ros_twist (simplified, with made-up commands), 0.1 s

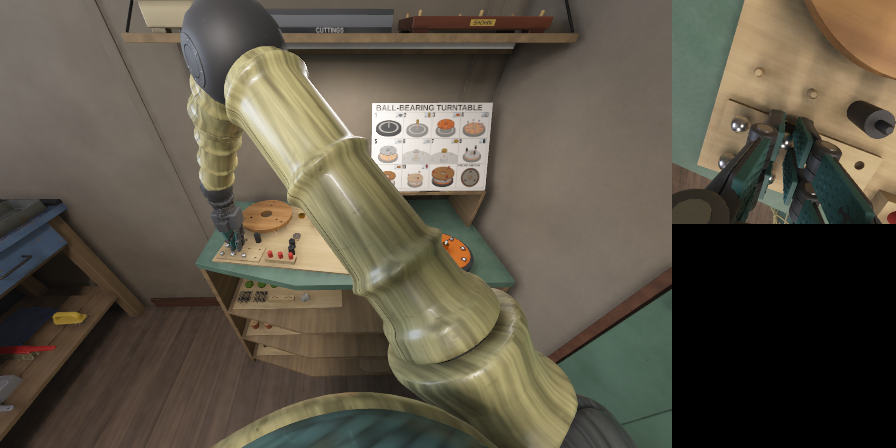R 824 -3 37, 0 0 -100, -49 -87 0, 11. Camera 127 -40 614, 69 -36 -63, -46 -89 0

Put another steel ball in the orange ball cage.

twist: {linear: {x: -0.013, y: -0.022, z: 0.093}, angular: {x: 0.00, y: 0.00, z: 0.00}}
gripper: {position: 0.000}
